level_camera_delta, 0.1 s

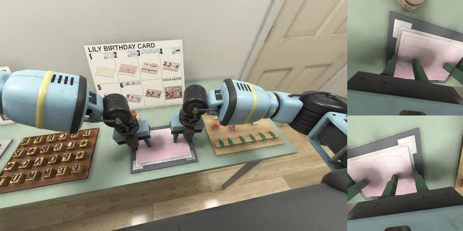R 31 461 273, -15 99 -2, 97 15 17, 42. L -122 461 245, 15 99 2, 97 -15 17, 42. Base. Head -10 49. Camera 478, 0 76 66, 100 0 0

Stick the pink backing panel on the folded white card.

R502497500500500503498 L498497499500501497498 B500500500 E501500
